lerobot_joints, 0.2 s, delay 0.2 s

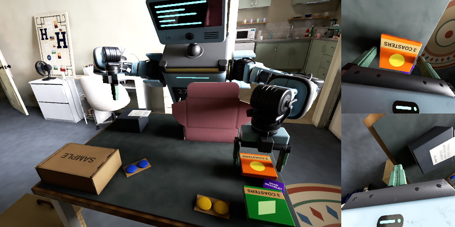R joints 156 84 -95 135 -76 101 -113, 367 -361 136, 15 -1 -99, 26 97 3, 0. L joints 121 38 -77 77 85 -100 40, 621 268 45, 0 0 -100, -3 100 0, 110. Torso joints 281. Base. Camera 1069 149 419, -86 -27 -43, -28 96 -6
{"right_j1.pos": 156.0, "right_j2.pos": 83.9, "right_j3.pos": -94.8, "right_j4.pos": 135.0, "right_j5.pos": -75.9, "right_j6.pos": 101.1, "right_j7.pos": -112.7, "right_grip.pos": 0, "left_j1.pos": 120.9, "left_j2.pos": 38.0, "left_j3.pos": -76.8, "left_j4.pos": 77.4, "left_j5.pos": 84.6, "left_j6.pos": -99.6, "left_j7.pos": 40.4, "left_grip.pos": 100, "t1.pos": 281.0, "forward.pos": 0.0, "left.pos": 0.0, "turn_left.pos": 0.0}

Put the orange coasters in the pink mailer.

{"right_j1.pos": 156.0, "right_j2.pos": 83.9, "right_j3.pos": -94.8, "right_j4.pos": 135.0, "right_j5.pos": -76.0, "right_j6.pos": 101.1, "right_j7.pos": -112.8, "right_grip.pos": 5, "left_j1.pos": 120.9, "left_j2.pos": 38.0, "left_j3.pos": -76.8, "left_j4.pos": 77.4, "left_j5.pos": 84.6, "left_j6.pos": -99.7, "left_j7.pos": 40.4, "left_grip.pos": 78, "t1.pos": 281.0, "forward.pos": -0.1, "left.pos": -0.1, "turn_left.pos": 0.0}
